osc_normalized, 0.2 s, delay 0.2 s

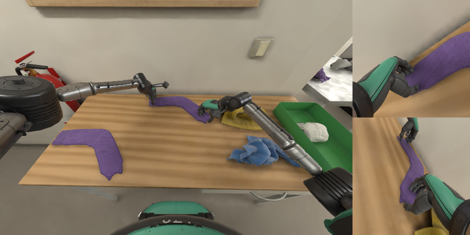R 543 -156 838, 5 2 -100, 78 62 5, 41, tips 15 19 124, 21 75 125, 4 74 125, -13 75 122, -28 78 109. L 682 138 836, 2 1 -100, -100 -4 -2, 40, tips 15 -19 124, 21 -74 125, 4 -75 125, -12 -76 121, -28 -78 109. Base. Head 0 43. Camera 127 0 1314, 66 0 -75, 0 -100 0

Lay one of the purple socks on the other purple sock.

[-0.001, 0.000, -0.009, 0.000, 0.000, 0.000, 0.14, 0.000, 0.000, 0.000, 0.000, 0.000, 0.000, 0.000, 0.000, 0.000, 0.000, 0.000, 0.000, 0.000, 0.000, 0.000, -0.006, -0.001, -0.010, 0.000, 0.000, 0.000, 0.15, 0.000, 0.000, 0.000, 0.000, 0.000, 0.000, 0.000, 0.000, 0.000, 0.000, 0.000, 0.000, 0.000, 0.000, 0.000, 0.000, 0.000, 0.000, 0.000, 0.000]
